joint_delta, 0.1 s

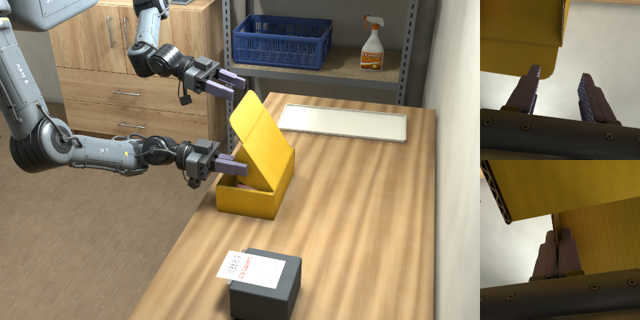R joints 22 13 -93 75 82 -23 32, 497 -59 128, 100 -4 -4, 5 100 3, 6. L joints -1 46 -68 126 58 -21 10, 415 149 223, 96 -18 -21, 20 98 8, 51. Torso joints 559. Base. Camera 809 -1057 784, -26 81 -52, 96 29 -2

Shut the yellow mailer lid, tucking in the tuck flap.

R500498500496501503503494 L567661529615329399600500 B500500500
